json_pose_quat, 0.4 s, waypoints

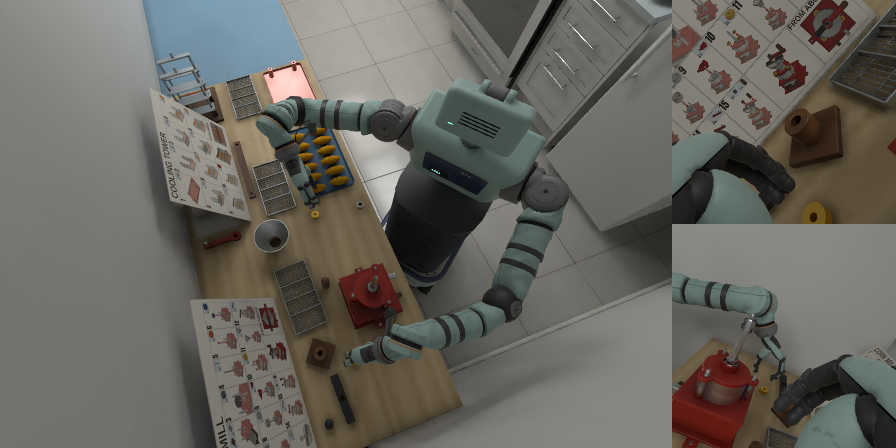R 440 -274 260, -6 42 -91, 74 62 24, 47, tips 13 10 105, 18 69 105, 3 69 106. L 698 38 71, 0 0 -100, -80 60 0, 40, tips 13 -13 105, 17 -65 105, 3 -65 105. Base. Camera 743 21 1047, -31 -24 -92, -55 83 -3
{"right": {"position": [0.440, -0.274, 0.260], "rotation": [0.112, -0.393, -0.894, -0.185], "gripper": 0.047, "thumb": [0.013, 0.010, 0.105], "index": [0.018, 0.069, 0.105], "middle": [0.003, 0.069, 0.106]}, "left": {"position": [0.698, 0.038, 0.071], "rotation": [0.002, 0.450, -0.893, 0.000], "gripper": 0.040, "thumb": [0.013, -0.013, 0.105], "index": [0.017, -0.065, 0.105], "middle": [0.003, -0.065, 0.105]}, "base": [0.000, 0.000, 0.000]}

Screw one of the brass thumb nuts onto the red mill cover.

{"left": {"position": [0.721, 0.032, 0.032], "rotation": [-0.002, 0.450, -0.893, -0.002], "index": [0.018, -0.065, 0.106]}}
